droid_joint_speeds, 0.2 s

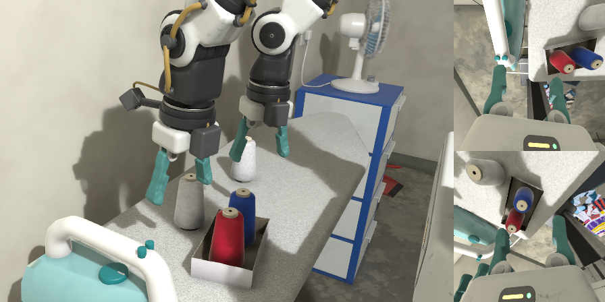R joints -25 23 -10 117 4 38 53, 421 -86 1067, 4 -2 -100, -64 -76 -1, 72. L joints -7 26 5 112 -2 37 -2, 457 96 1073, 9 -3 -100, -27 -96 1, 72. Torso joints 794. Camera 179 542 1343, 40 -83 -39, -89 -46 7

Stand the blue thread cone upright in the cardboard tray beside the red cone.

[-0.04, -0.18, -0.02, 0.12, -0.04, 0.06, 0.04, 0.00, 0.00, 0.01, 0.00, -0.01, 0.00, 0.00, 0.00, 0.00, 0.000]
